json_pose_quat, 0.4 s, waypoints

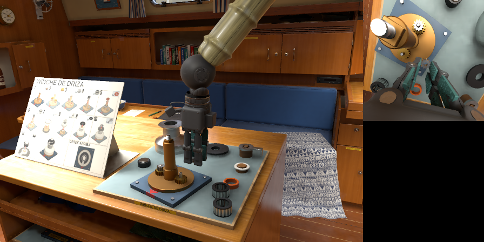R 788 -131 86, 7 0 -100, 7 -100 0, 22. Base. Camera 446 522 435, 48 -82 -32, -87 -49 -5
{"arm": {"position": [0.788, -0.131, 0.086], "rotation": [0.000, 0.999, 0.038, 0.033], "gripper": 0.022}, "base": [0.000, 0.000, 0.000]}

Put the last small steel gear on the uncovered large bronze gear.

{"arm": {"position": [0.782, -0.075, 0.102], "rotation": [-0.003, 0.999, 0.037, 0.028], "gripper": 0.017}}
